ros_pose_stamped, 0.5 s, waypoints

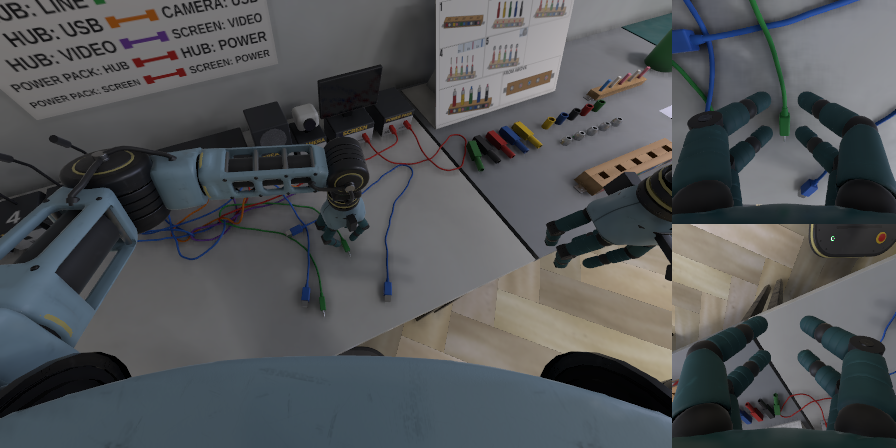R 288 -368 191, 0 0 -100, 0 100 0, 27, tips 18 -22 131, 19 22 131, -19 21 131, -19 -21 131. L 402 -14 34, 0 1 -100, 39 -92 -1, 23, tips 19 20 131, 19 -19 131, -19 -19 131, -19 19 131. Base. Head 0 60. Camera 119 -2 570, 50 0 -87, 0 -100 0
right_pose: {position: {x: 0.2876, y: -0.3679, z: 0.1908}, orientation: {x: -0.002, y: -1.000, z: 0.000, w: 0.000}}
right_gripper: {position: 0.0275}
right_thumb: {thumb_x: 0.0185, thumb_y: -0.0218, thumb_z: 0.1309}
right_index: {index_x: 0.0186, index_y: 0.0219, index_z: 0.1307}
right_middle: {middle_x: -0.0186, middle_y: 0.0214, middle_z: 0.1309}
right_ring: {ring_x: -0.0186, ring_y: -0.0213, ring_z: 0.1312}
left_pose: {position: {x: 0.4025, y: -0.0143, z: 0.0339}, orientation: {x: -0.980, y: -0.199, z: 0.000, w: 0.004}}
left_gripper: {position: 0.0225}
left_thumb: {thumb_x: 0.0189, thumb_y: 0.0196, thumb_z: 0.1312}
left_index: {index_x: 0.0186, index_y: -0.0191, index_z: 0.1310}
left_middle: {middle_x: -0.0186, middle_y: -0.0189, middle_z: 0.1310}
left_ring: {ring_x: -0.0186, ring_y: 0.0194, ring_z: 0.1310}
base: {forward: 0.0000, left: 0.0000, turn_left: 0.000}
head: {pan: -0.001, tilt: 1.049}

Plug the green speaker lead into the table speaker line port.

right_pose: {position: {x: 0.2877, y: -0.3677, z: 0.1909}, orientation: {x: -0.002, y: -1.000, z: 0.000, w: 0.000}}
right_gripper: {position: 0.0273}
right_index: {index_x: 0.0186, index_y: 0.0220, index_z: 0.1307}
right_middle: {middle_x: -0.0186, middle_y: 0.0215, middle_z: 0.1308}
right_ring: {ring_x: -0.0186, ring_y: -0.0214, ring_z: 0.1310}
left_pose: {position: {x: 0.4006, y: -0.0154, z: 0.0144}, orientation: {x: -0.979, y: -0.205, z: -0.001, w: 0.002}}
left_gripper: {position: 0.0094}
left_thumb: {thumb_x: 0.0189, thumb_y: 0.0123, thumb_z: 0.1312}
left_index: {index_x: 0.0186, index_y: -0.0122, index_z: 0.1310}
left_middle: {middle_x: -0.0186, middle_y: -0.0120, middle_z: 0.1310}
left_ring: {ring_x: -0.0186, ring_y: 0.0124, ring_z: 0.1310}
base: {forward: 0.0002, left: 0.0001, turn_left: 0.000}
head: {pan: -0.001, tilt: 1.047}
